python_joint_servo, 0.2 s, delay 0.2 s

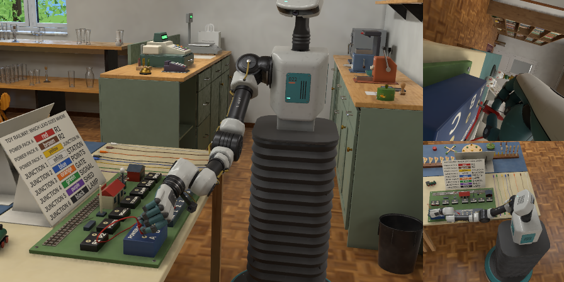R joints 45 7 48 -21 -23 -45, 746 -390 843, 50 -74 -45, 83 56 0, 1, tips 18 35 106, 19 56 107, 7 45 62, -10 43 56, -22 42 51. Torso joints 293. Base. Camera 1901 2 1416, -95 -16 -26, -18 98 2
arm.servo_j([0.786, 0.131, 0.845, -0.364, -0.396, -0.782])
arm.gripper.move(0.001)
arm.move_thumb(0.018, 0.035, 0.106)
arm.move_index(0.019, 0.056, 0.107)
arm.move_middle(0.007, 0.045, 0.062)
arm.move_ring(-0.010, 0.043, 0.056)
arm.move_little(-0.022, 0.042, 0.051)
torso.move(0.293)
base.move(0.000, 0.000, 0.000)

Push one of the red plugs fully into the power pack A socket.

arm.servo_j([0.771, 0.123, 0.863, -0.378, -0.402, -0.771])
arm.gripper.move(0.000)
arm.move_thumb(0.020, 0.051, 0.098)
arm.move_index(0.023, 0.040, 0.096)
arm.move_ring(-0.010, 0.043, 0.055)
